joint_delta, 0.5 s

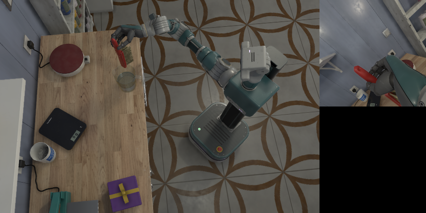R joints -48 85 103 110 57 -72 112, 442 -512 1327, 97 19 -15, 20 -98 6, 17, tips 15 29 125, 21 61 125, 4 61 125, -12 61 122, -27 59 109. Torso joints 584. Camera 760 137 2388, -23 -26 -94, -74 67 -1

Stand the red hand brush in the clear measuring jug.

R479549443476443544567486t501517495i499490497m500495498r500498499l500500500
